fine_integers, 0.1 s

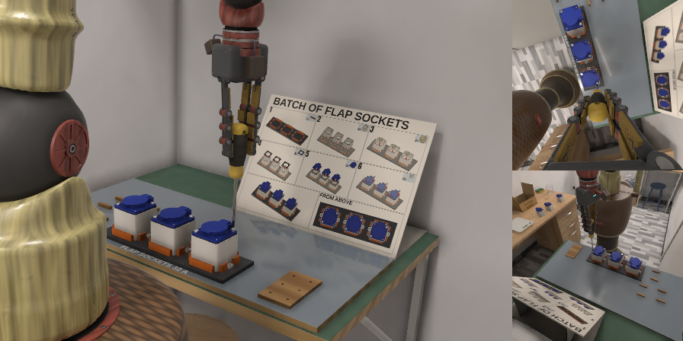R 556 119 256, 0 0 -100, 97 -22 0, 31. Camera -309 -507 559, 79 53 -31, 57 -82 5
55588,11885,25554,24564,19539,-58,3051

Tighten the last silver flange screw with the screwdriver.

55632,11917,25516,19009,25021,-50,2159
